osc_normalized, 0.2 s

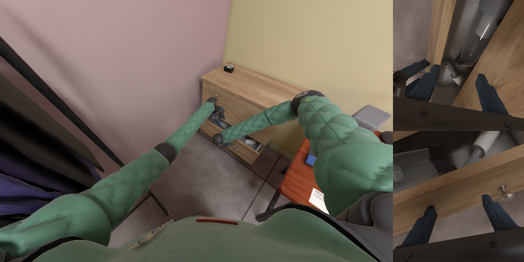R 721 -349 360, 37 -58 -73, -85 -52 -2, 73. L 847 -306 470, -4 -45 -89, 67 -67 31, 58. Camera 139 -13 1244, 63 -8 -77, -12 -99 0

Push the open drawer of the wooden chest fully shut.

[0.123, -0.147, 0.001, 0.000, 0.000, 0.000, -0.33, 0.000, 0.001, 0.000, 0.000, 0.000, 0.000, -0.06]
